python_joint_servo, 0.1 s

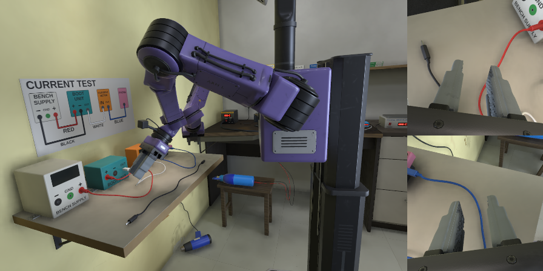R joints 127 20 46 121 55 113 122, 424 -216 102, 20 -69 -69, -96 -28 0, 32. L joints 122 20 49 113 42 103 106, 512 169 102, 48 53 -70, 75 -66 1, 32. Torso joints 687. Base. Camera 145 784 360, 22 -95 -22, -98 -21 -7
right.servo_j([2.216, 0.351, 0.797, 2.109, 0.952, 1.979, 2.136])
right.gripper.move(0.032)
left.servo_j([2.123, 0.341, 0.863, 1.978, 0.729, 1.803, 1.856])
left.gripper.move(0.032)
torso.move(0.687)
base.move(0.000, 0.000, 0.000)

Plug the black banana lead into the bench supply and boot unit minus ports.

right.servo_j([2.106, 0.286, 0.866, 1.977, 1.086, 2.130, 2.287])
left.servo_j([2.132, 0.439, 0.780, 1.982, 0.773, 1.923, 1.947])
